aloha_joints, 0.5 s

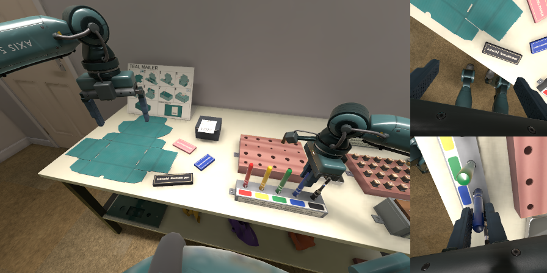R joints 85 89 -88 128 -93 88 154, 320 -364 126, 0 -1 -100, 91 -40 0, 20. L joints 108 30 -92 82 -75 99 -126, 506 139 281, 0 0 -100, 0 -100 0, 110. Torso joints 335. Base. Camera 113 -16 513, 76 -14 -64, -19 -98 0
[1.886, 0.520, -1.599, 1.440, -1.315, 1.732, -2.204, 1.00, 1.487, 1.545, -1.544, 2.239, -1.615, 1.536, 2.682, 0.19, 0.335, 0.000, 0.000, 0.000]

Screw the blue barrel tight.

[1.886, 0.520, -1.599, 1.440, -1.315, 1.732, -2.204, 1.00, 1.432, 1.549, -1.488, 2.243, -1.618, 1.534, 1.570, 0.18, 0.335, 0.000, 0.000, 0.000]
